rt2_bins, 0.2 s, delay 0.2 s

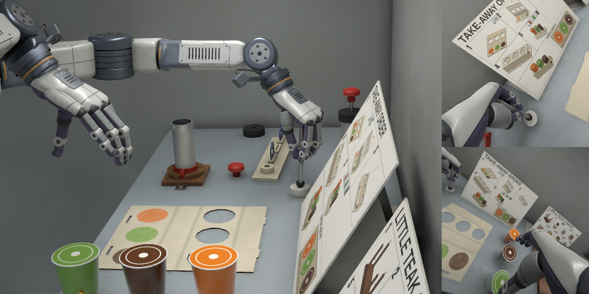R 447 59 251, 0 0 -100, 100 0 0, 96, tips 15 -12 123, 21 106 124, 4 106 125, -13 107 122, -28 104 102. L 698 484 94, -3 0 -100, -93 38 2, 0, tips 15 -40 125, 24 -56 126, 6 -55 125, -10 -41 59, -22 -41 53. Base. Camera 942 -838 614, -28 89 -35, 96 28 -7

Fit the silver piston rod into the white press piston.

0 128 128 128 128 128 128 0 128 128 128 128 128 128 128 128 128 128 128 128 128 128 128 128 128 119 128 128 128 255 128 128 128 128 128 128 128 128 128 128 128 128 128 128 128 128 128 128
